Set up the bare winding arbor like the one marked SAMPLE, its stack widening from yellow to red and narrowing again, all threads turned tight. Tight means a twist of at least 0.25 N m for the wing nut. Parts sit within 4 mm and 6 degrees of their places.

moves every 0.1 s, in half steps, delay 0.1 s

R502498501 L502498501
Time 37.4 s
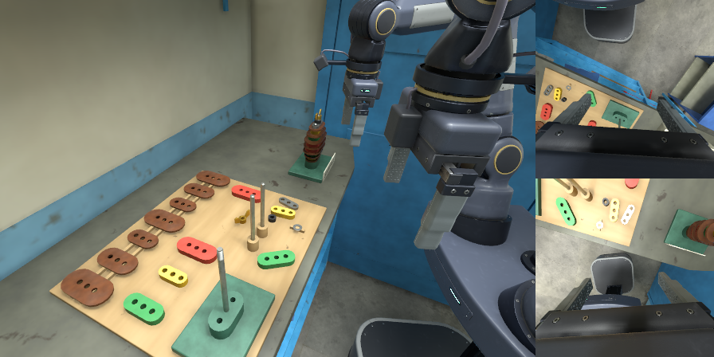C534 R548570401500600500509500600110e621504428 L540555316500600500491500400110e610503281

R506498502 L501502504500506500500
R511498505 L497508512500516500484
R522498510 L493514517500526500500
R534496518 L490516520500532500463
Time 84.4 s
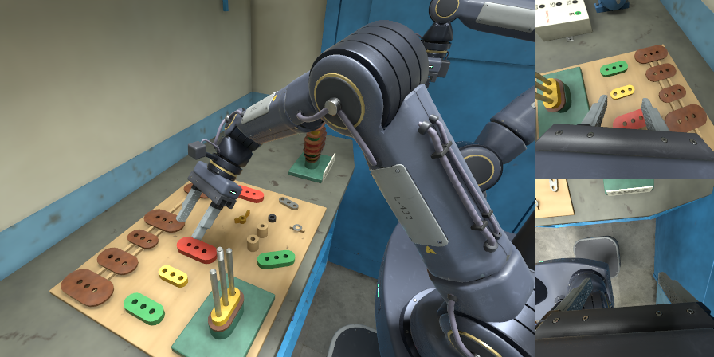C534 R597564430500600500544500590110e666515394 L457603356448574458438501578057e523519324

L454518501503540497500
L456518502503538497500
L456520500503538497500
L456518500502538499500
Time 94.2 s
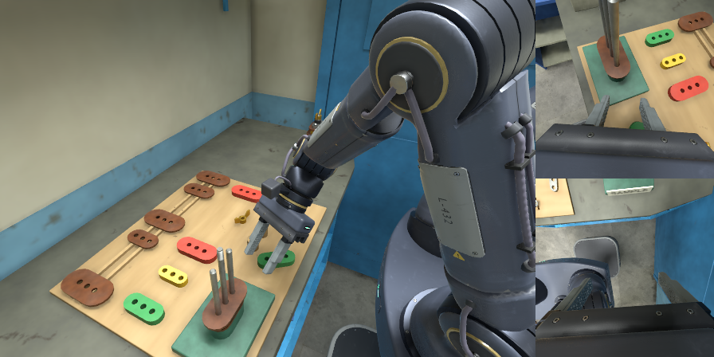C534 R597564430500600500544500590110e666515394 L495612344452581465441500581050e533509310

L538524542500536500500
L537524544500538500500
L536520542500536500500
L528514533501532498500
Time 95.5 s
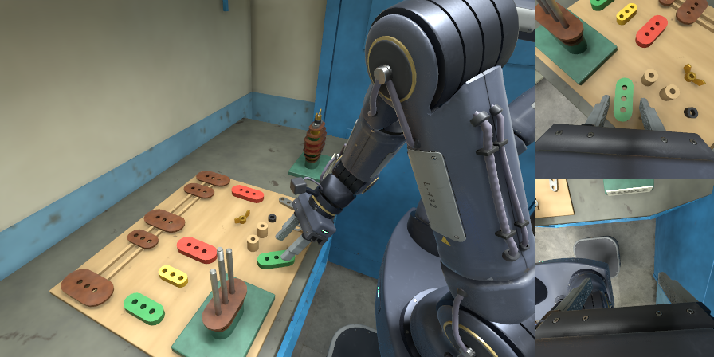C534 R597564430500600500544500590110e666515394 L508620359442581490484500599050e534510318

L499526498
L501528498
L501526498
L501520498502500501475
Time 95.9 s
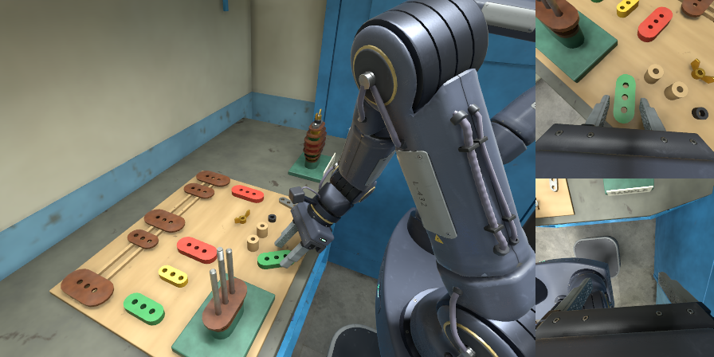C534 R597564430500600500544500590110e666515394 L507626359442581490484500599050e532512323

L501510498
L501504498500500500500
hold
hold
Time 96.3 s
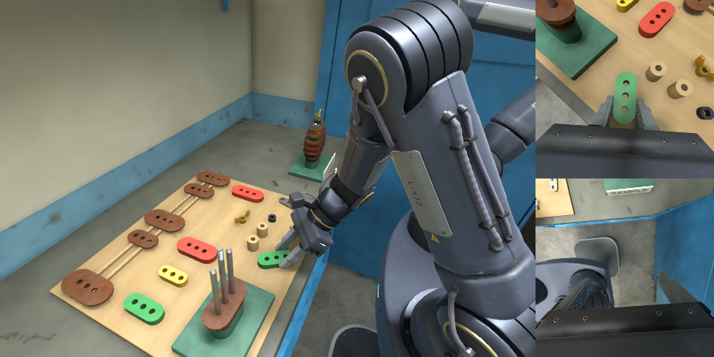C534 R597564430500600500544500590110e666515394 L507628359442581491484500599036e531514325

hold
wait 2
L502484499
L501464498500498500500
L497436495500488500500
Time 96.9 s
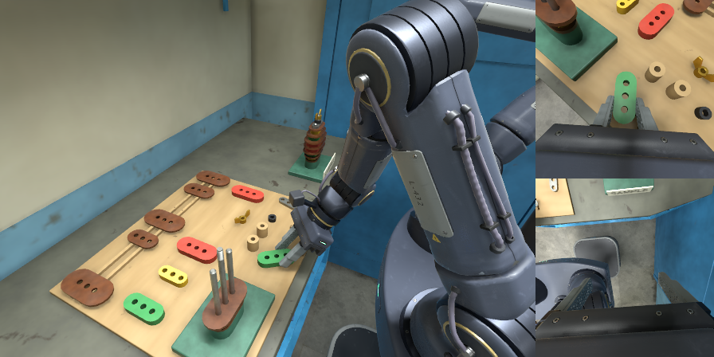C534 R597564430500600500544500590110e666515394 L508626359442581490484500599035e532513324

L495416490500478500500
L490406483500470500500
L484404475500466500500
L478408469500466500500
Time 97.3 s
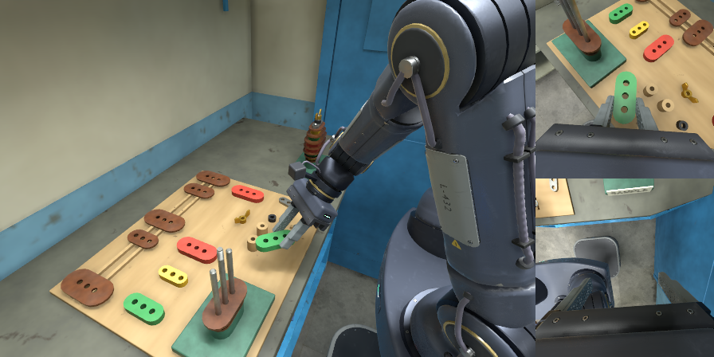C534 R597564430500600500544500590110e666515394 L506609356445581481467500594035e537507312

L473406463500466500500
L470412458498466499500
L466414453498466501500
L462418450499466502500
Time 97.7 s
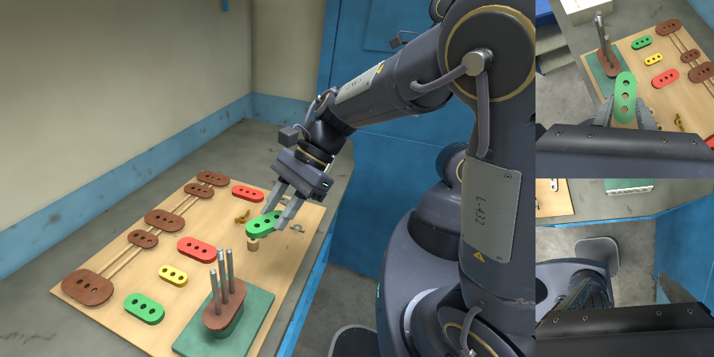C534 R597564430500600500544500590110e666515394 L500589348452581468445500583035e541504301

L460424445499466502500
L454436437500466500500
L449450431500466500500
L449478431498466501500
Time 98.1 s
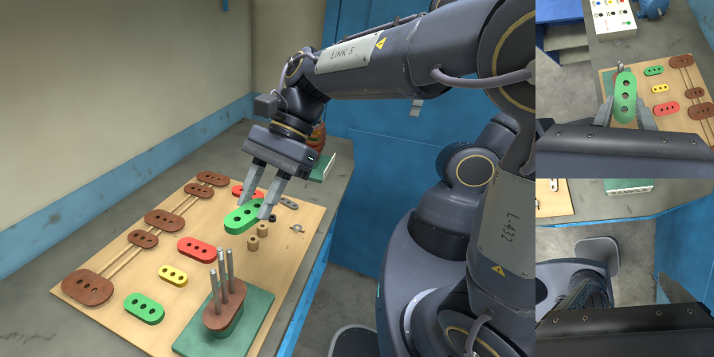C534 R597564430500600500544500590110e666515394 L491574336461581457425500567035e543503293

L456506437498468501500
L468522458500472500500
L482520476500476500500
L493512490499486502500
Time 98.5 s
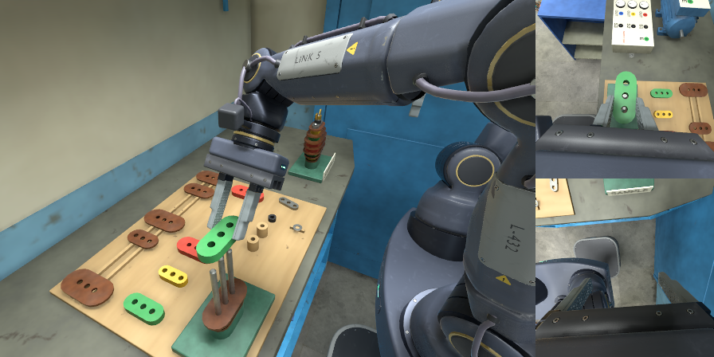C534 R597564430500600500544500590110e666515394 L482575325472581449412500548035e541504293

hold
L502500499
hold
hold
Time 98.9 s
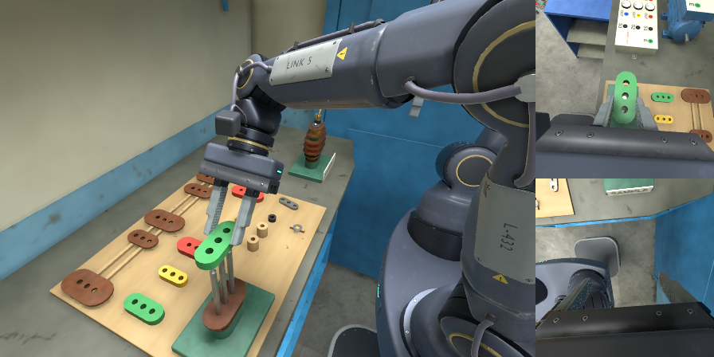C534 R597564430500600500544500590110e666515394 L482576324474581447410500545035e540505294

L502502499
L502506499
L501510498
L501512498
L502508499
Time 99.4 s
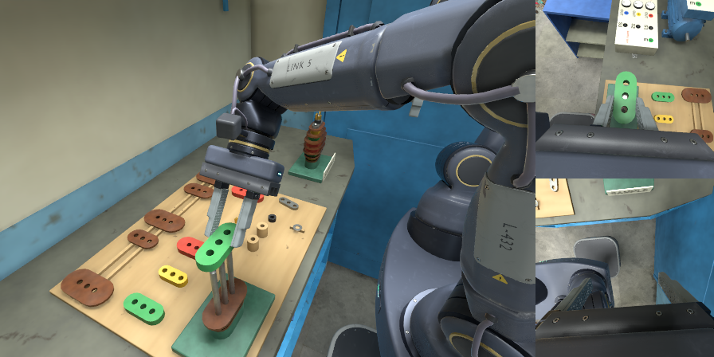C534 R597564430500600500544500590110e666515394 L482578324473581447410500545035e539505294

L502502499
hold
hold
L501512498
L500524500
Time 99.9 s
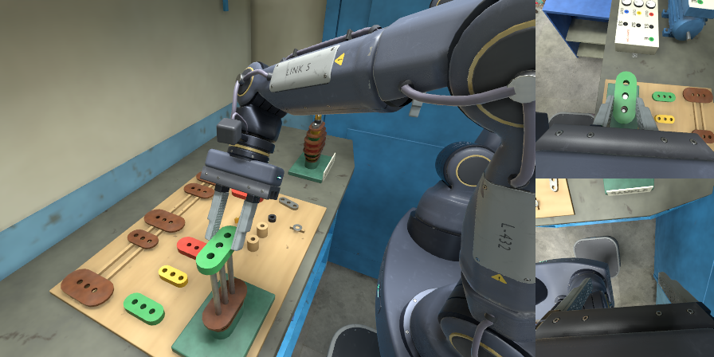C534 R597564430500600500544500590110e666515394 L482579324473581447410500545035e539505294

L500532500
L501536498
L501548498
L502562499
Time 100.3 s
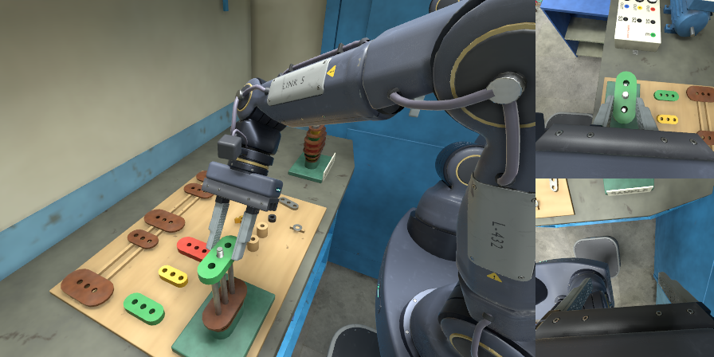C534 R597564430500600500544500590110e666515394 L482586324474581447411500545035e537506296

L502570499501500498500
L502570499
L500568500
L501564498
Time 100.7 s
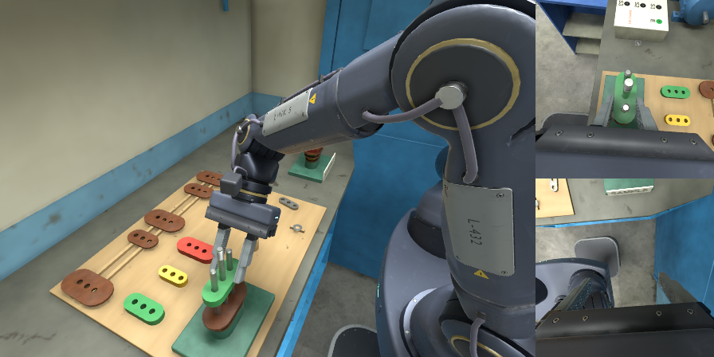C534 R597564430500600500544500590110e666515394 L482600324474581447410500544035e532508301

L502548499
L502530499500500500514
L500514500
hold
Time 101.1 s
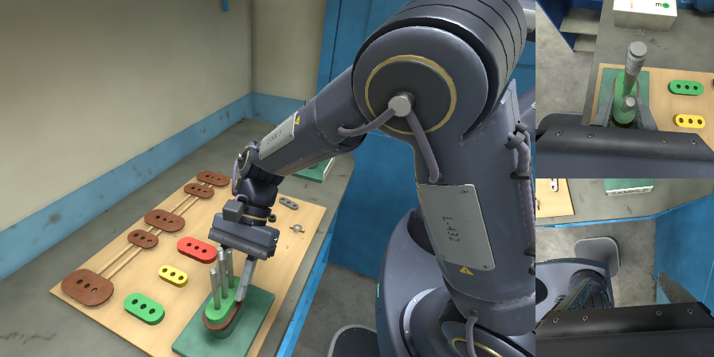C534 R597564430500600500544500590110e666515394 L482611324474581447410501544035e528511305

L502502501502500501500
hold
hold
L501500498
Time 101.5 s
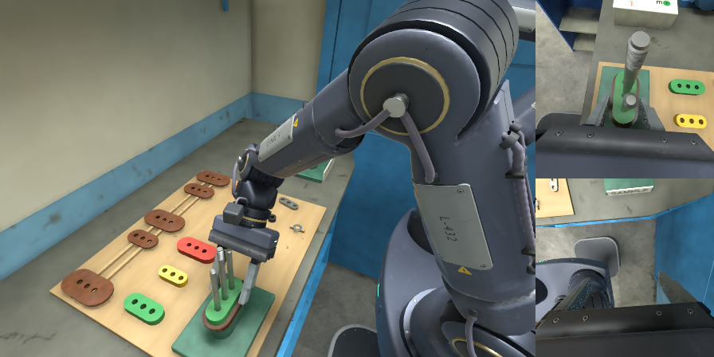C534 R597564430500600500544500590110e666515394 L482612324474581447410500544049e527511306

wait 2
L505488506500502500500
L510472515500508500500
L514452531498518501500
L515438542498528501505
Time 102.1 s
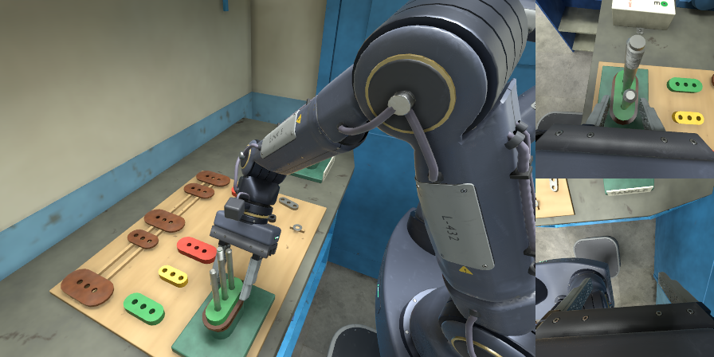C534 R597564430500600500544500590110e666515394 L483609326473581448412500547049e529510305

L508432550498534501500
L495436553497536503509
L474448555497536503500
L453462553497536503514
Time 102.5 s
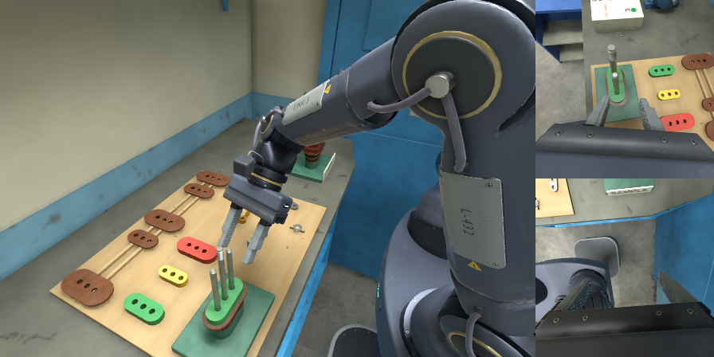C534 R597564430500600500544500590110e666515394 L484596336460580454425500566049e535507303

L435484544499536502500
L424504534499536502504
L417520522499536504500
L418528512499534504503
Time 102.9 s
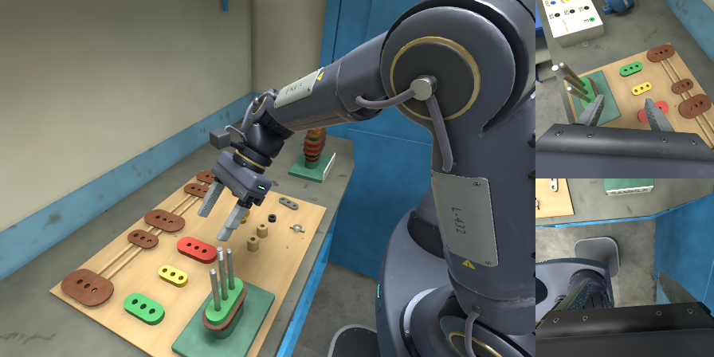C534 R597564430500600500544500590110e666515394 L471591346448578466445500584067e532509305

L417532505499536504500
L418536502501536504500
L421538498501536504500e463522485
L420538496501536504500
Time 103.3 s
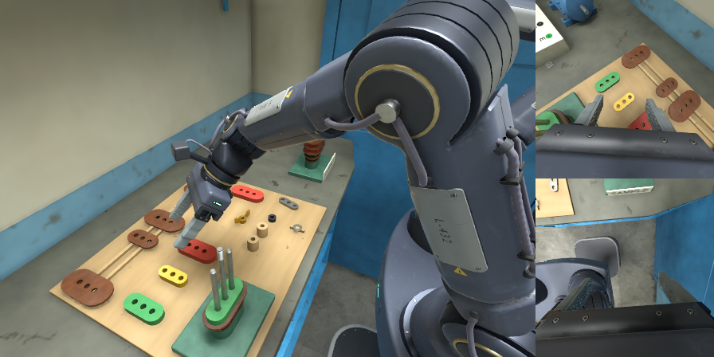C534 R597564430500600500544500590110e666515394 L453598349439577479468501595070e526512305

L421538494501536502500
L422540490501536502500
L422540488501536504500
L421538486501536504500
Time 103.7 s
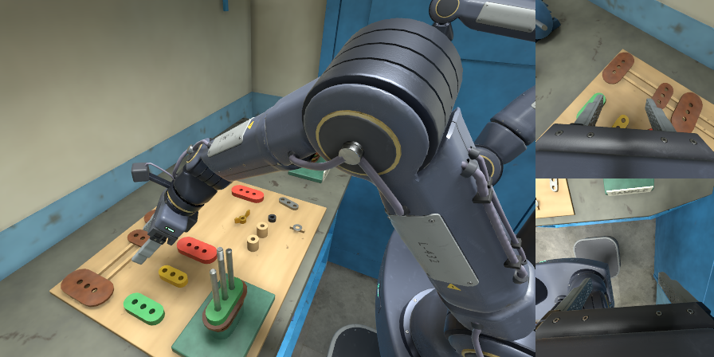C534 R597564430500600500544500590110e666515394 L436607348435576496494500600070e517518301

L421536484501536504500
L423534480503536503500
L423530478503536503500
L429522478503534503500
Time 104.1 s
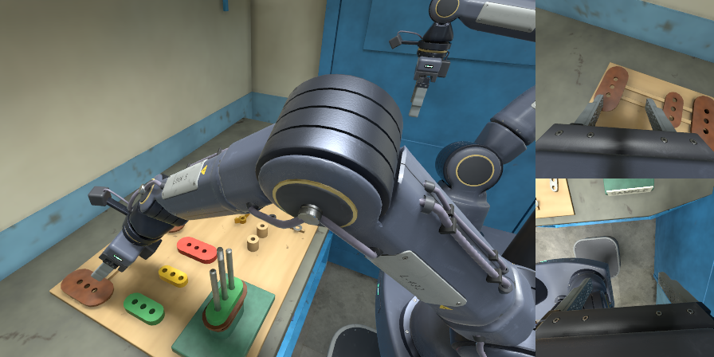C534 R597564430500600500544500590110e666515394 L419614345434574514521500598070e508527296

L445514480503532505500
L465506484501526504500
L486500492501514502500
hold
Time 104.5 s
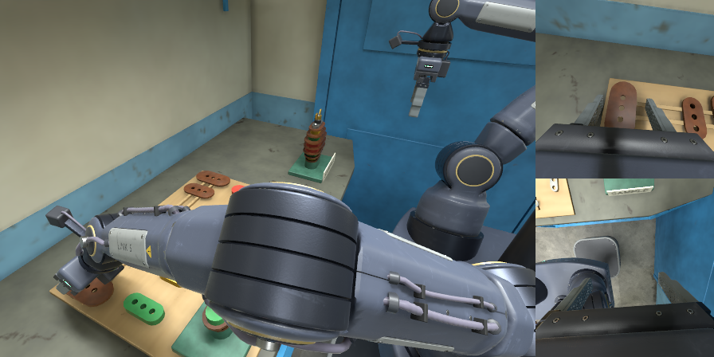C534 R597564430500600500544500590110e666515394 L407618341437572529542500591070e500540283

L500498500
hold
hold
L504510499500502500500
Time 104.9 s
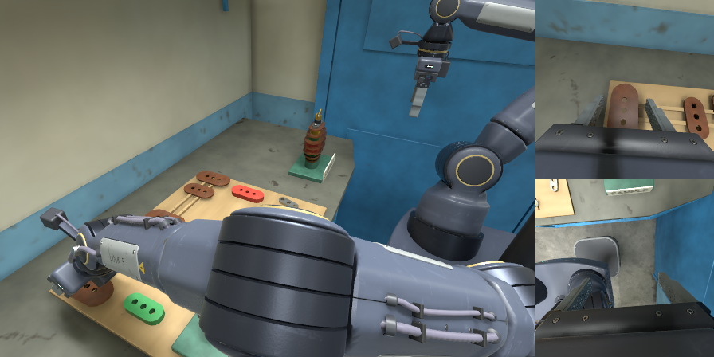C534 R597564430500600500544500590110e666515394 L406618341438572531544500590070e499541281

L506520500
L504526499
L502526501
L502524501
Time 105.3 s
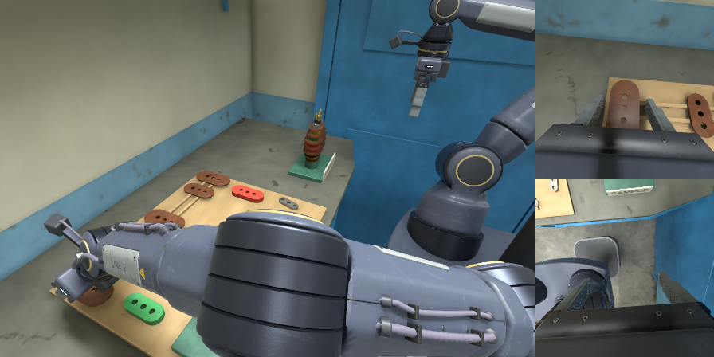C534 R597564430500600500544500590110e666515394 L407622341438572531545500589070e499543281

L502518501500500500477
L502512499
hold
hold
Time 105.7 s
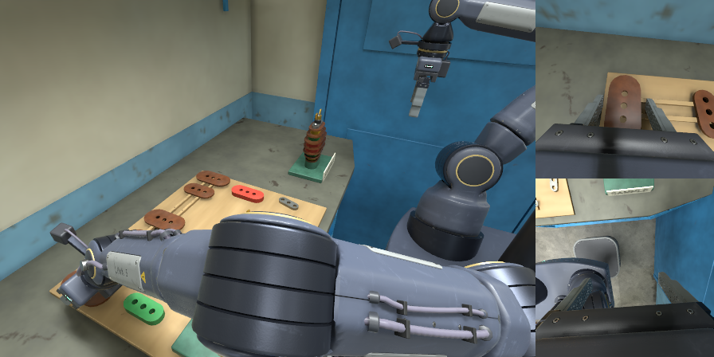C534 R597564430500600500544500590110e666515394 L407626341438572531545500589070e498544283

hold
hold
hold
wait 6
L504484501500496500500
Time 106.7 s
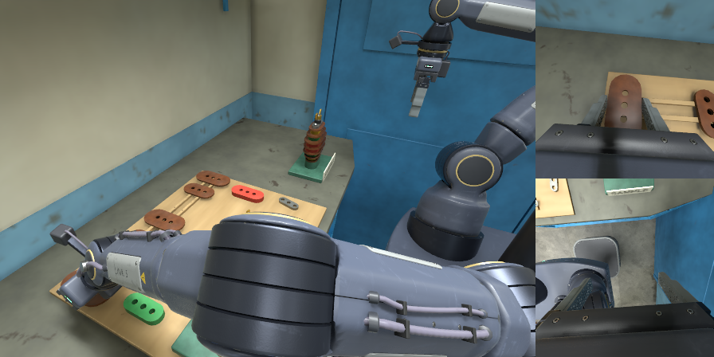C534 R597564430500600500544500590110e666515394 L407627341438572531545500589057e498544283

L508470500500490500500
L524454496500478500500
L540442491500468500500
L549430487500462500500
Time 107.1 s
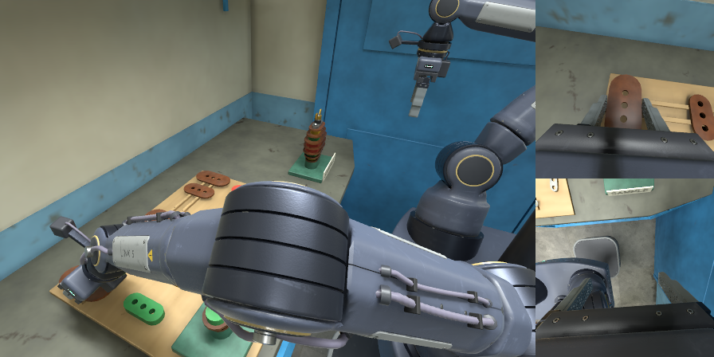C534 R597564430500600500544500590110e666515394 L409621340436572526537500593058e501537287

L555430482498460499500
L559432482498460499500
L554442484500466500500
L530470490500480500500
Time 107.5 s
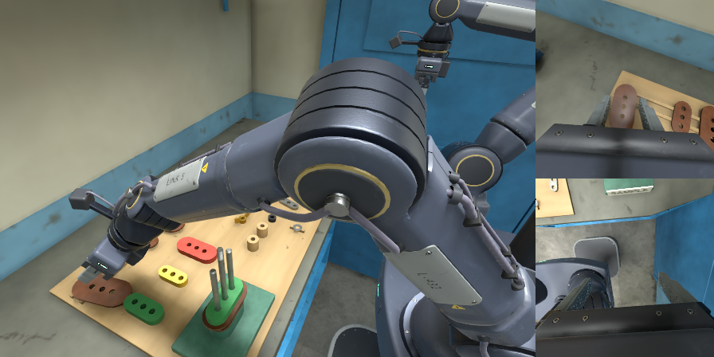C534 R597564430500600500544500590110e666515394 L420607337431572507510500600047e514521296

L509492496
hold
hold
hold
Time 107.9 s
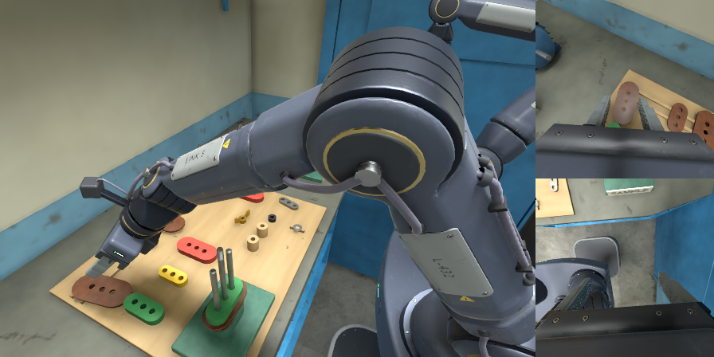C534 R597564430500600500544500590110e666515394 L423603336431572501501499600047e517518297

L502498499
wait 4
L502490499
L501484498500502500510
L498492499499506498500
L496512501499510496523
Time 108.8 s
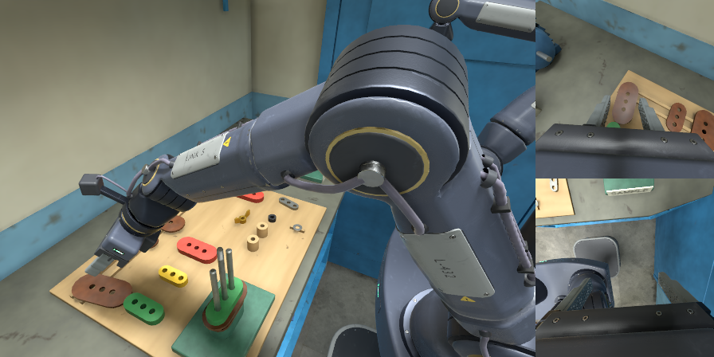C534 R597564430500600500544500590110e666515394 L423601336431572501502500600047e518517296

L491540502499514496500
L486560504499514496500
L484568504500514494500
L484564506502514494500
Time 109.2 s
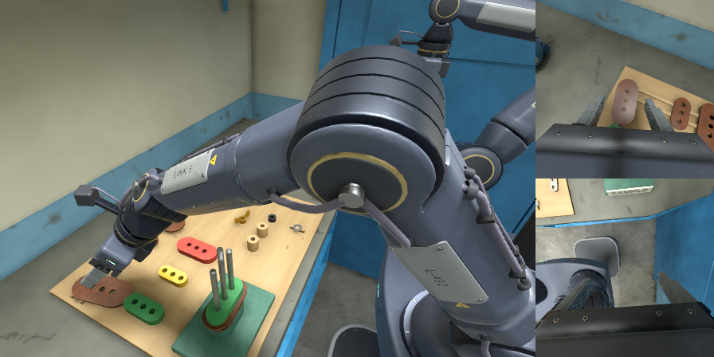C534 R597564430500600500544500590110e666515394 L421609337434574507510501599070e513521296

L489546503499514496500
L491528502499514496500
L496510501
hold
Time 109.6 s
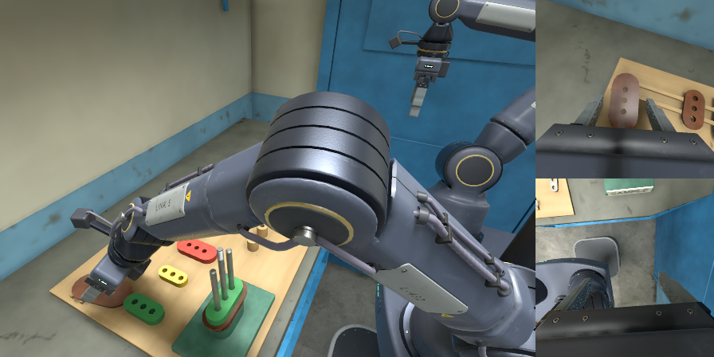C534 R597564430500600500544500590110e666515394 L418620338438577513521500598070e507528294

hold
hold
L502508499
L502518499499500498500
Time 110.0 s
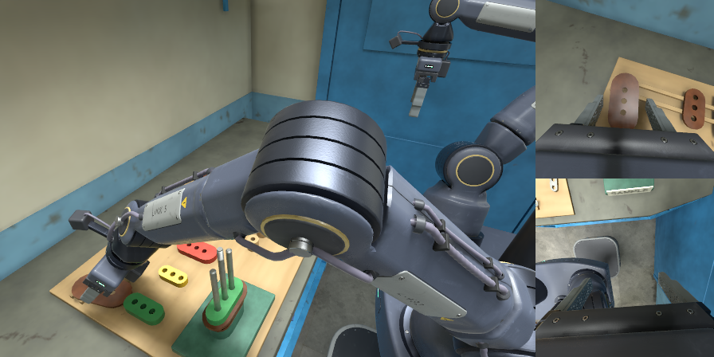C534 R597564430500600500544500590110e666515394 L418620338438577514522500598070e506529293

L502526501
L502528499
L502526499
L502518499500500500477
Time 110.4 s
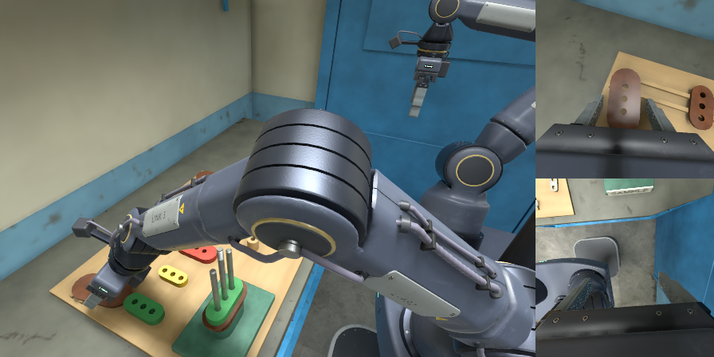C534 R597564430500600500544500590110e666515394 L418625338439578513521500598070e505531295

L502510501
L501504498
L501500498
hold
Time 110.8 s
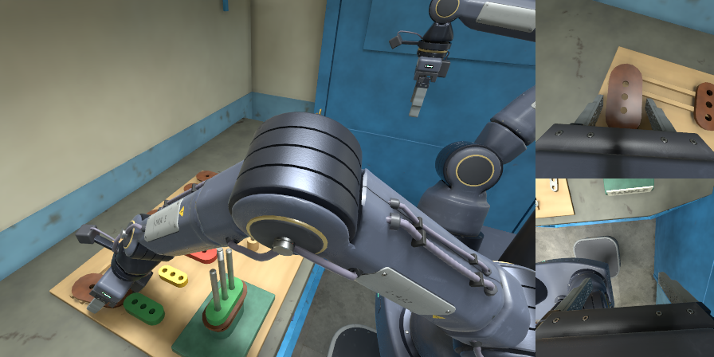C534 R597564430500600500544500590110e666515394 L418628338439578513522500598070e504532296

hold
hold
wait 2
L502484501
L504466501502498501500
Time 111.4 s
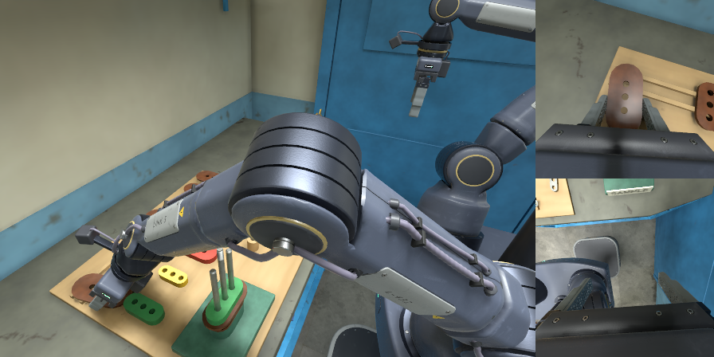C534 R597564430500600500544500590110e666515394 L418628338439578513521500598057e504532296

L511444497500488500500
L523428494500478500500
L535420493501470498500
L546418490499464498500
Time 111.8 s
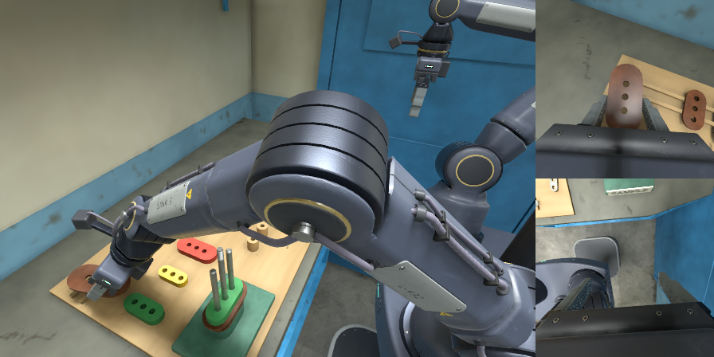C534 R597564430500600500544500590110e666515394 L420618338438578508513500599057e508526296

L554422486499462498500
L556426485501462498500
L560430486501462496500
L563432485499460496500
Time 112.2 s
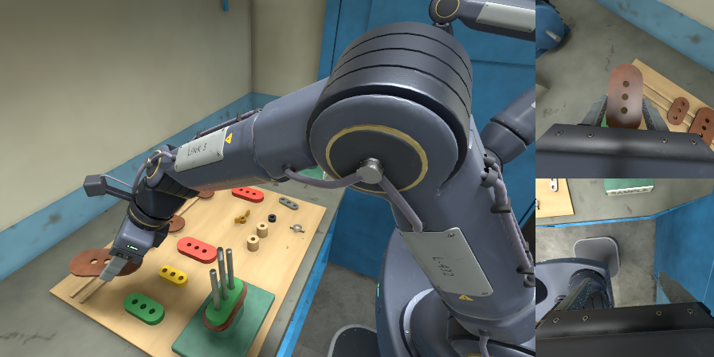C534 R597564430500600500544500590110e666515394 L431601335439579492487499599057e519516297

L567434484499460496500
L567436484501462498500
L571438483501462498500
L574444482501462496500
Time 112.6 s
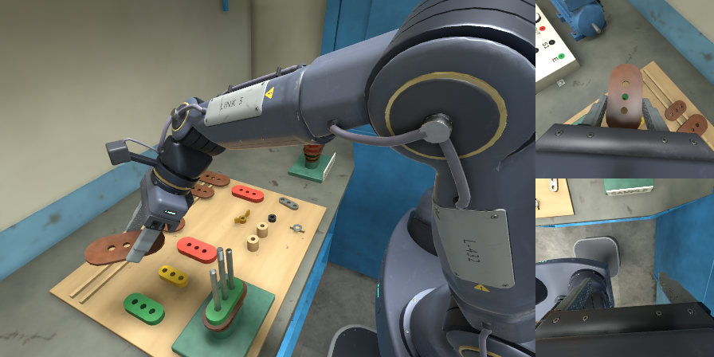C534 R597564430500600500544500590110e666515394 L444587332445580476459499591057e529510296

L578450481501462496500
L583456480501462496500
L587466481501460498500
L587478479501460498500
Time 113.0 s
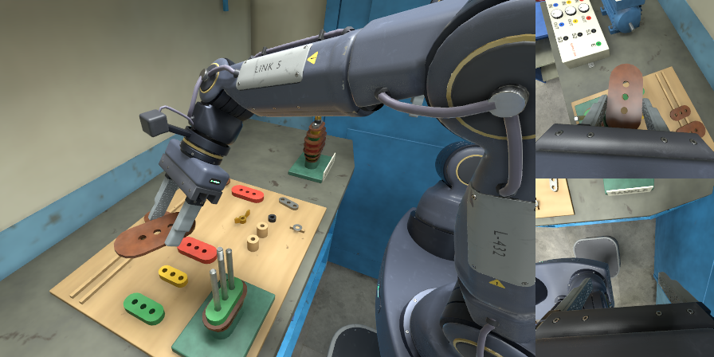C534 R597564430500600500544500590110e666515394 L461577329455582464436499577057e536506294

L585496481501462496500
L574512482503464497500
L554520486501466498500
L533520493501472498500
